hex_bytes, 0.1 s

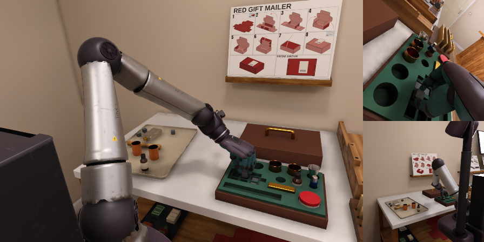R 181 467 658, 13 99 -6, 89 -14 -44, 7, tips 15 30 124, 16 60 125, 7 45 63, -10 43 56, -22 42 51. Base. Camera 521, -3 39 92, 100 7 0

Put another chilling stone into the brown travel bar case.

7FF7FA80C800800800FFF800800800800800800800800800800800800800800800800800800
